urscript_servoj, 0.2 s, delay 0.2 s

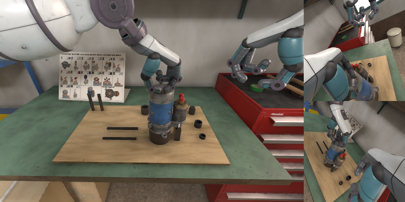R joints 2 109 61 127 106 -66 24, 569 -240 298, 0 0 -100, 85 53 0, 12, tips 24 36 134, 26 81 136, 9 54 93. L joints 140 41 -83 115 98 -65 15, 632 -21 243, 1 1 -100, -46 89 0, 0, tips 24 -45 133, 27 -70 135, 9 -54 87. Torso joints 323. Base. Camera 257 2 436, 86 2 -52, 2 -100 0
servoj([0.0360, 1.9100, 1.0707, 2.2143, 1.8443, -1.1603, 0.4170]) # right
rq_move(230) # right
set_thumb([0.024, 0.036, 0.134]) # right
set_index([0.026, 0.081, 0.136]) # right
set_middle([0.009, 0.054, 0.093]) # right
servoj([2.4401, 0.7225, -1.4506, 2.0115, 1.7168, -1.1286, 0.2577]) # left
rq_move(255) # left
set_thumb([0.024, -0.045, 0.133]) # left
set_index([0.027, -0.070, 0.135]) # left
set_middle([0.009, -0.054, 0.087]) # left
set_torso([0.323])
set_base([0.000, 0.000, 0.0000])

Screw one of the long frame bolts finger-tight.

servoj([0.0368, 1.9108, 1.0713, 2.2136, 1.8455, -1.1613, 0.4170]) # right
rq_move(229) # right
set_thumb([0.024, 0.035, 0.133]) # right
servoj([2.2968, 0.6296, -1.3161, 1.7991, 2.0906, -1.3202, -0.5702]) # left
set_thumb([0.025, -0.052, 0.130]) # left
set_index([0.028, -0.062, 0.131]) # left
set_middle([0.009, -0.054, 0.081]) # left
set_base([0.000, 0.000, 0.0003])
